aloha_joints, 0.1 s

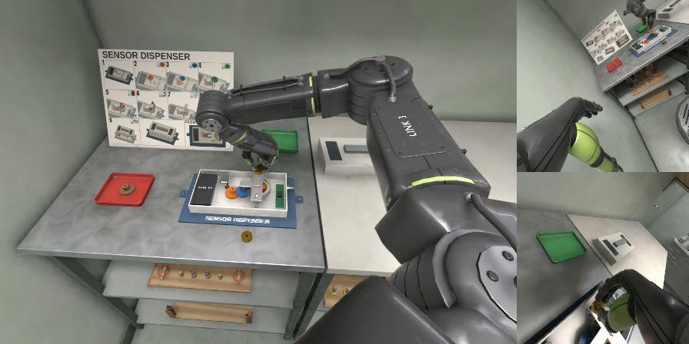R joints 96 44 -108 92 77 -107 153, 479 -333 881, 2 1 -100, -28 -96 -2, 9, tips 10 36 122, 24 57 124, 7 63 125, -10 43 57, -22 42 52. L joints -18 69 70 122 106 -107 -8, 267 415 1075, 0 0 -100, -85 53 0, 96, tips 15 12 123, 21 -106 124, 4 -106 125, -13 -107 122, -28 -104 102. Torso joints 374. Base. Head -36 45. Camera 86 -46 1345, 57 -42 -71, -59 -81 0
[-0.316, 1.196, 1.220, 2.130, 1.851, -1.859, -0.133, 1.00, 0.015, 0.012, 0.123, 0.021, -0.106, 0.124, 0.004, -0.106, 0.125, -0.013, -0.107, 0.122, -0.028, -0.104, 0.102, 1.669, 0.770, -1.887, 1.610, 1.336, -1.875, 2.671, 0.09, 0.010, 0.036, 0.122, 0.024, 0.057, 0.124, 0.007, 0.063, 0.125, -0.010, 0.043, 0.057, -0.022, 0.042, 0.052, 0.374, 0.000, 0.000, 0.000, -0.628, 0.788]

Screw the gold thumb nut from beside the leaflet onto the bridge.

[-0.313, 1.206, 1.222, 2.126, 1.857, -1.860, -0.126, 1.00, 0.015, 0.012, 0.123, 0.021, -0.106, 0.124, 0.004, -0.106, 0.125, -0.013, -0.107, 0.122, -0.028, -0.104, 0.102, 1.716, 0.707, -1.982, 1.487, 1.519, -1.860, 2.825, 0.07, 0.015, 0.038, 0.122, 0.023, 0.058, 0.124, 0.006, 0.060, 0.124, -0.011, 0.043, 0.057, -0.022, 0.041, 0.053, 0.370, 0.000, 0.000, 0.000, -0.625, 0.788]
